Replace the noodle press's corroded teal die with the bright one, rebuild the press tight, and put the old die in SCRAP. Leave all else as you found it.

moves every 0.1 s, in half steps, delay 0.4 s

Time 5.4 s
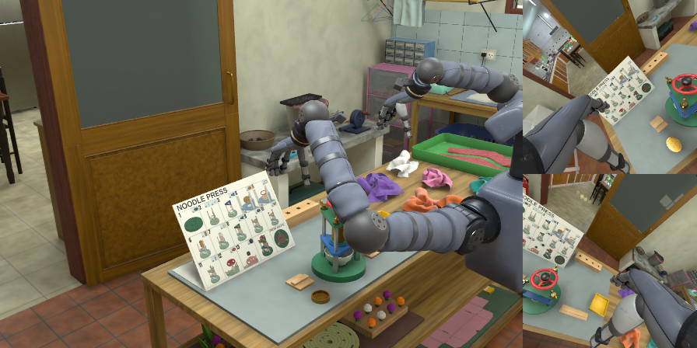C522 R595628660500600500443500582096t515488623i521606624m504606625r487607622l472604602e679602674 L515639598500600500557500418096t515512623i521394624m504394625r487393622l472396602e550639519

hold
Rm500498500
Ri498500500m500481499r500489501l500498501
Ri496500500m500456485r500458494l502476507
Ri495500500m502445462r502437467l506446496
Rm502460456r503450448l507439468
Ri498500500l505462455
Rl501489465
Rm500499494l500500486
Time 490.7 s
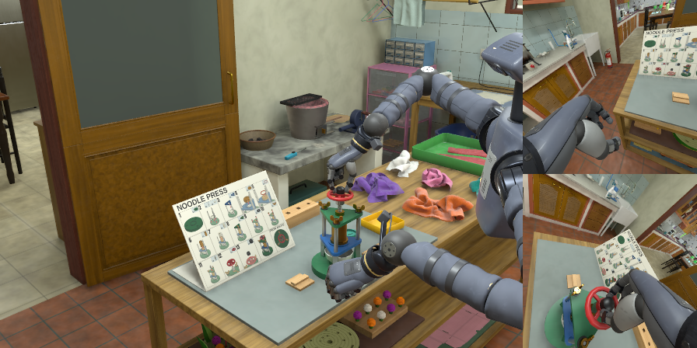C522 R554670646500600500400500506011t515529624i516564625m507545563r490542556l478542551e629602706 L541684530504591542600500491015t515474624i515432625m507457574r490460566l478461559e618645448

R503500500501612501500e435488427
R503500500501612499500e446474425
R501500499501604499500e459470430
R501498499500564500500
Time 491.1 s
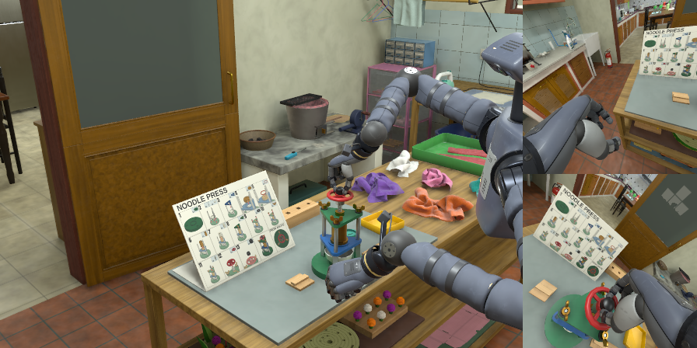C522 R553670646500600500437500578011t515528624i516563625m507545563r490542556l478542551e611600693 L541684530504591542600500491015t515474624i515432625m507457574r490460566l478461559e618645448

hold
hold
hold
Rt500508499i501491498r499501500
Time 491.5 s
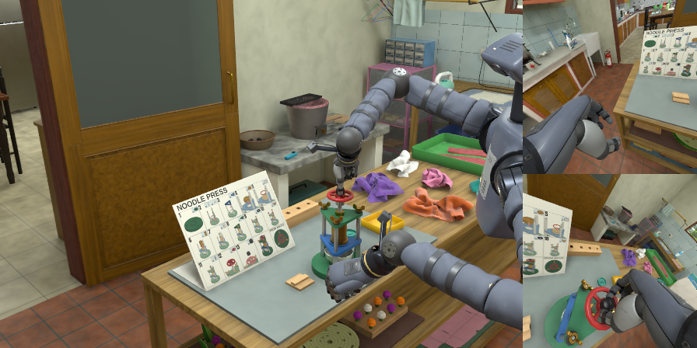C522 R553670646500600501516499599011t515528624i516563625m507545563r490542556l478542551e599596677 L541684530504591542600500491015t515474624i515432625m507457574r490460566l478461559e618645448

Rt500503499i500497499r500501500
R501498499500500500500t500499500i500501500r500499500
Rt500498500i500502500r500499500
Rt500497500i500502500
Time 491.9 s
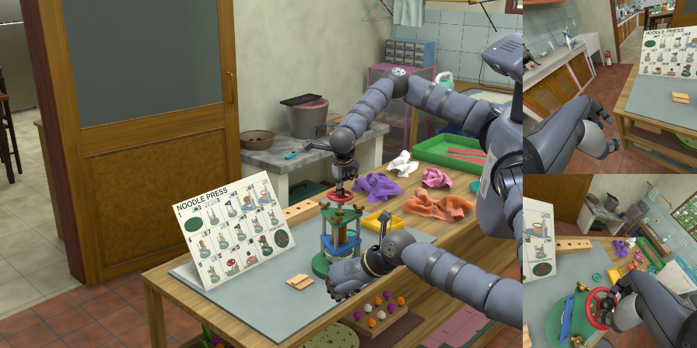C522 R553670646500600500525500597011t516528624i516563625m507545563r490542556l478542551e598596676 L541684531504591542600500491015t515474624i515432625m507457574r490460566l478461559e618645447

hold
Rt500499500
hold
R500500500500492500500
R499500501500454500500e516484515
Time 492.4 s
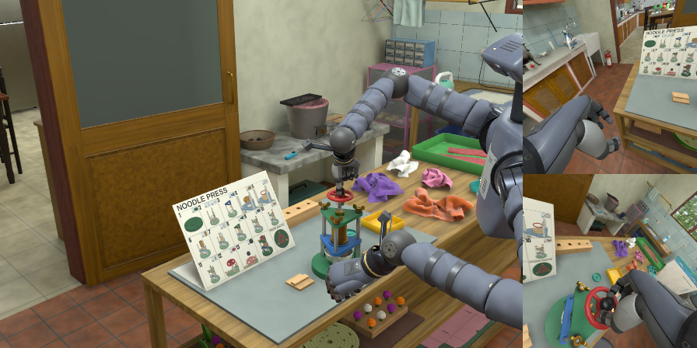C522 R554670646500600500524500597014t515526624i515566625m507545563r490542556l478542551e598596676 L541684530504591542600500491015t515474624i515432625m507457574r490460566l478461559e618645447

R500500503500412500500
R504498502500392500500i500501500
R503498500500390500500t500499500i500502500m500499505r500498503l500499501e559486560
R501500501500390500500
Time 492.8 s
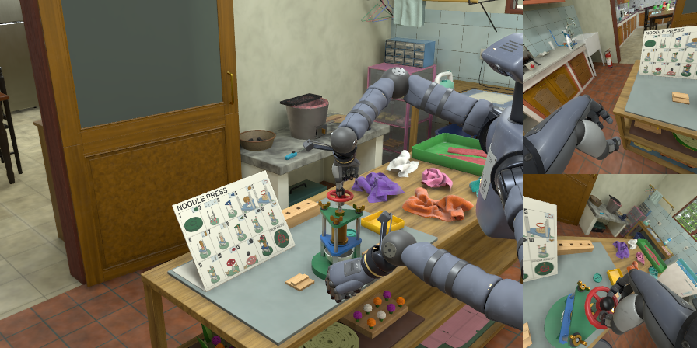C522 R553670646500600500517500599016t515525624i515567625m507545563r490542556l478542551e598596676 L541684530504591542600500491015t515474624i515432625m507457574r490460566l478461559e618645447

R500500500500390500500m500499507r500499505l501498505e578504573
R500500500499388499500i500501500m500500506r500500504l501499503
R501500501499392499500r500499503l501498504e583520563
R501500501499406501500r500500502l500499504
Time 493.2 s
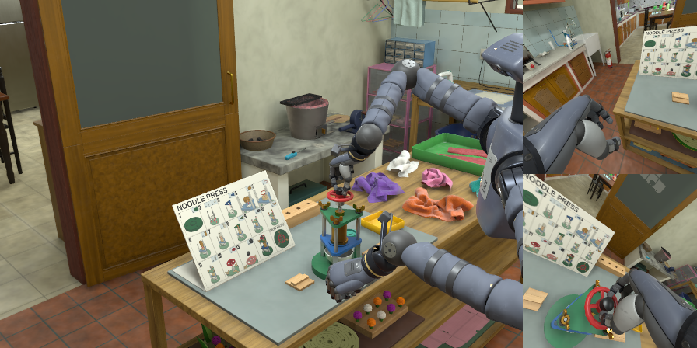C522 R553670646500600501441500580016t515525624i515568625m507544566r490540558l478541551e608592686 L541684530504591542600500491015t515474624i515432625m507457574r490460566l478461559e618645447

R500500500499418501500m500500502r500500502e548500524
R499502501499426499500t500499501r500500502l500500503
R497498500500434500500r500500502
R497498503499438501500e512534516
